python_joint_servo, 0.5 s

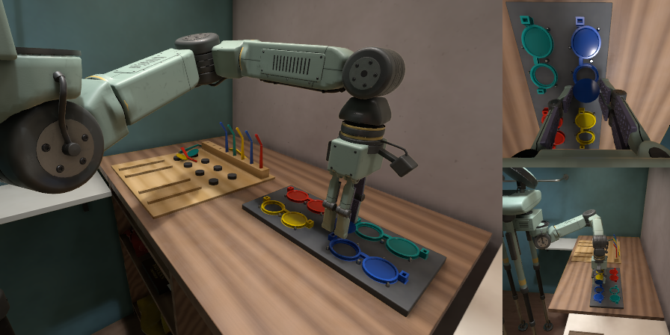R joints -27 106 87 113 74 87 7, 609 -228 879, 0 1 -100, -100 4 0, 45. Torso joints 617. Base. Camera 207 -403 1135, 64 67 -37, 73 -68 3
arm.servo_j([-0.475, 1.854, 1.519, 1.973, 1.290, 1.515, 0.118])
arm.gripper.move(0.045)
torso.move(0.617)
base.move(0.000, 0.000, 0.000)

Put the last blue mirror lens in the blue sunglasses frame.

arm.servo_j([-0.445, 1.827, 1.562, 1.971, 1.331, 1.479, 0.098])
arm.gripper.move(0.040)
